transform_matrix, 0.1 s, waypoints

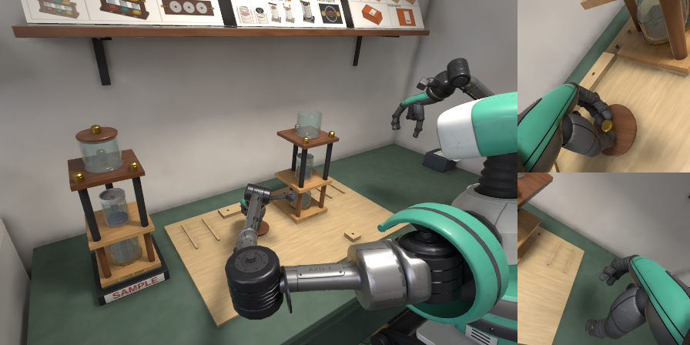R 436 -249 351, 0 0 -100, 98 -17 0, 64, tips 15 7 125, 24 86 125, 7 87 125, -10 40 66, -22 39 59. L 602 222 41, 5 -3 -100, -90 43 -6, 16, tips 15 -32 124, 23 -63 125, 6 -64 125, -10 -40 66, -21 -39 59. Base. Camera -79 665 660, 74 -48 -46, -54 -84 2
right matrix: 0.173 0.985 -0.002 0.436 0.985 -0.173 -0.003 -0.249 -0.003 -0.002 -1.000 0.351; gripper: 0.064; thumb: 0.015 0.007 0.125; index: 0.024 0.086 0.125; middle: 0.007 0.087 0.125; ring: -0.010 0.040 0.066; little: -0.022 0.039 0.059
left matrix: -0.430 -0.901 0.051 0.602 -0.903 0.429 -0.029 0.222 0.005 -0.059 -0.998 0.041; gripper: 0.016; thumb: 0.015 -0.032 0.124; index: 0.023 -0.063 0.125; middle: 0.006 -0.064 0.125; ring: -0.010 -0.040 0.066; little: -0.021 -0.039 0.059
base: 0.000 0.000 0.000

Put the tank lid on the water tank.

right matrix: 0.171 0.985 0.000 0.436 0.985 -0.171 0.001 -0.248 0.001 0.000 -1.000 0.350; thumb: 0.015 0.008 0.125; middle: 0.007 0.086 0.125; little: -0.021 0.039 0.058
left matrix: -0.430 -0.902 0.051 0.602 -0.903 0.429 -0.029 0.222 0.005 -0.059 -0.998 0.044; gripper: 0.000; thumb: 0.019 -0.065 0.109; index: 0.021 -0.046 0.119; middle: 0.005 -0.047 0.118; ring: -0.010 -0.040 0.063; little: -0.020 -0.039 0.057
